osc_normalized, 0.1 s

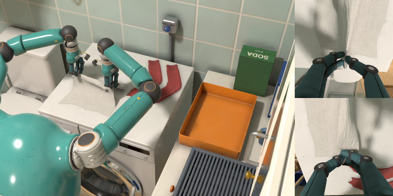R 541 -78 932, 1 0 -100, 100 0 1, 0, tips 0 -4 146, 12 0 144, -12 7 147. L 558 112 937, 0 0 -100, -100 0 0, 0, tips 0 9 144, 12 -6 145, -12 -6 146. Base. Camera -564 -744 2181, 63 28 -72, 37 -93 -3

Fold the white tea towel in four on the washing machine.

[-0.089, 0.001, 0.056, 0.004, 0.014, 0.000, 1.00, 0.000, 0.000, 0.000, 0.000, 0.000, 0.000, 0.000, 0.000, 0.000, -0.098, 0.002, 0.057, -0.002, 0.006, 0.000, 1.00, 0.000, 0.000, 0.000, 0.000, 0.000, 0.000, 0.000, 0.000, 0.000, 0.000, 0.000, 0.000]
